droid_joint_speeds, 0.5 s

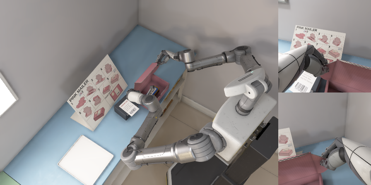R joints 36 54 -58 103 11 -38 115, 707 -193 954, 28 61 -74, 93 -36 6, 0, tips 17 42 134, 26 55 136, 7 57 135, -11 57 132. L joints 40 39 -68 110 -6 -74 138, 664 84 955, 47 -49 -73, -77 -64 -7, 0, tips 17 -44 134, 25 -58 135, 7 -58 136, -11 -59 132. Torso joints 810. Base. Camera -33 771 2527, 36 -38 -85, -72 -69 1

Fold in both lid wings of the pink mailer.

[-0.04, -0.28, 0.02, 0.19, -0.29, -0.93, 0.33, 1.00, -0.002, -0.002, 0.001, 0.000, 0.000, 0.000, 0.000, 0.000, 0.000, 0.000, 0.000, 0.000, 0.07, -0.42, 0.01, -0.15, 0.02, -0.78, 0.20, 1.00, 0.000, 0.002, 0.000, 0.000, 0.000, 0.000, 0.001, 0.000, -0.002, 0.000, 0.000, 0.000, 0.002, 0.000, 0.000, 0.000]
